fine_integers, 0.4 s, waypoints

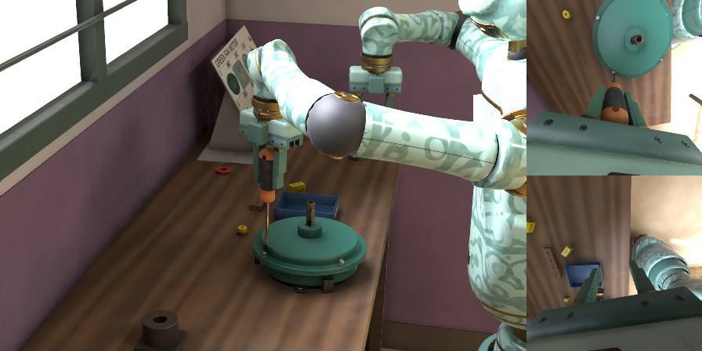R 381 -310 191, 0 0 -100, -99 -17 0, 52. L 529 117 208, 2 1 -100, -87 49 -1, 32. Base. Camera 243 1558 801, 19 -91 -37, -98 -21 1
38096,-31014,19139,-24000,20248,7,5229,52944,11667,20826,-15807,26893,52,3233,0,0,0

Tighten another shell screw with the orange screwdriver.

38084,-31034,19182,-23983,20239,88,5229,53099,11515,20842,-26633,16224,-59,2263,-24,1,8
